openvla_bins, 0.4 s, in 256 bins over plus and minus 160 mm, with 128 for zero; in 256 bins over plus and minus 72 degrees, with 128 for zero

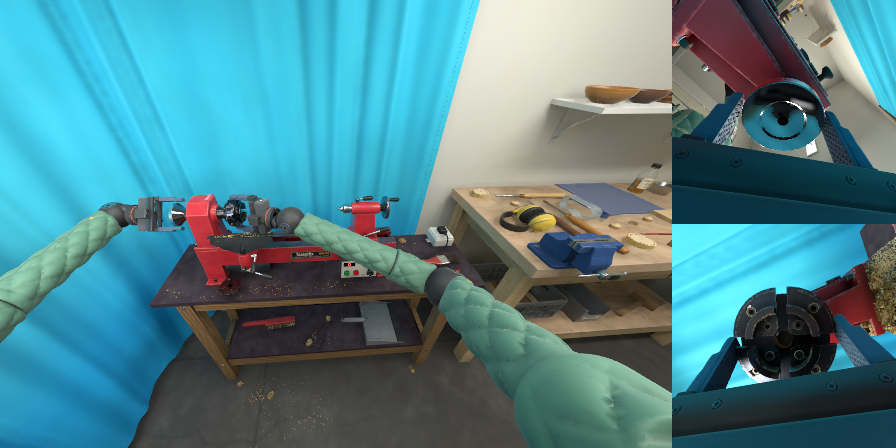R -339 -40 771, -95 -14 28, 0 89 45, 102. L -529 -33 758, 100 -2 3, -3 -100 5, 87. Base. Head -5 36. Camera 718, 1 -80 -60

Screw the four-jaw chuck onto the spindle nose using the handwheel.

128 128 128 128 128 128 215 128 129 128 131 128 128 155 128 128 128 128 128
